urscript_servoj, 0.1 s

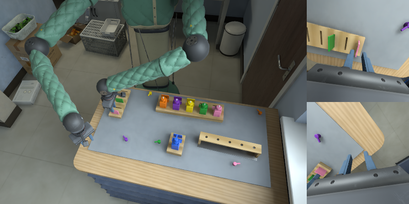R joints 69 42 -80 80 -105 83 -9, 900 -305 140, 0 0 -100, 73 -69 0, 36. L joints 86 4 -114 91 84 -65 -11, 663 -212 93, 0 0 -100, 98 -18 0, 24. Torso joints 888. Base. Camera 1351 106 1159, -56 -6 -82, -3 100 -5
servoj([1.2003, 0.7250, -1.3928, 1.3885, -1.8364, 1.4411, -0.1567]) # right
rq_move(172) # right
servoj([1.4942, 0.0660, -1.9979, 1.5912, 1.4657, -1.1350, -0.1893]) # left
rq_move(200) # left
set_torso([0.888])
set_base([0.000, 0.000, 0.0000])

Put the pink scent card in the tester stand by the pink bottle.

servoj([1.4810, 0.0634, -2.0035, 1.5810, 1.4569, -1.1293, -0.2004]) # left
set_base([0.000, 0.000, 0.0002])
